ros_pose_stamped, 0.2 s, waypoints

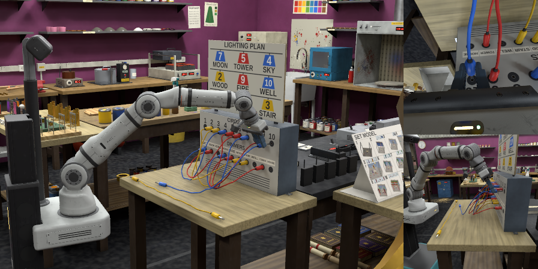R 788 -213 1083, 48 13 -87, -25 97 0, 16. Base. Camera -300 -2013 1587, 40 89 -22, 91 -41 0
pose: {position: {x: 0.7876, y: -0.2127, z: 1.0826}, orientation: {x: -0.121, y: 0.958, z: 0.034, w: 0.256}}
gripper: {position: 0.0163}
base: {forward: 0.0000, left: 0.0000, turn_left: 0.000}

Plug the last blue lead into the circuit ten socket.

pose: {position: {x: 0.7989, y: -0.2100, z: 1.0822}, orientation: {x: -0.123, y: 0.958, z: 0.034, w: 0.256}}
gripper: {position: 0.0003}
base: {forward: -0.0001, left: 0.0000, turn_left: 0.000}
